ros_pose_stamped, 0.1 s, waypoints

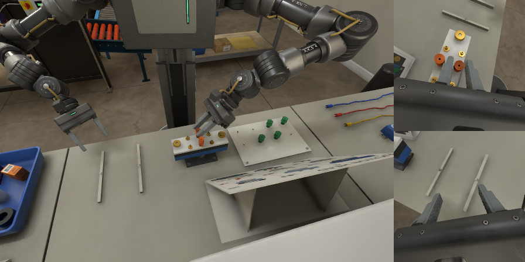R 470 -250 915, 53 55 -65, 71 -71 -1, 72. L 454 108 945, 26 -68 -69, -93 -36 0, 24. Camera 867 91 1429, -64 2 -76, 2 100 0
right_pose: {position: {x: 0.4696, y: -0.2497, z: 0.9149}, orientation: {x: -0.838, y: -0.346, z: -0.387, w: 0.166}}
right_gripper: {position: 0.0722}
left_pose: {position: {x: 0.4543, y: 0.1080, z: 0.9453}, orientation: {x: 0.756, y: -0.521, z: 0.326, w: 0.226}}
left_gripper: {position: 0.0244}

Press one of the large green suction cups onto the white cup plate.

right_pose: {position: {x: 0.4694, y: -0.2496, z: 0.9150}, orientation: {x: -0.838, y: -0.346, z: -0.387, w: 0.166}}
left_pose: {position: {x: 0.4540, y: 0.1106, z: 0.9564}, orientation: {x: 0.757, y: -0.518, z: 0.328, w: 0.228}}
left_gripper: {position: 0.0238}
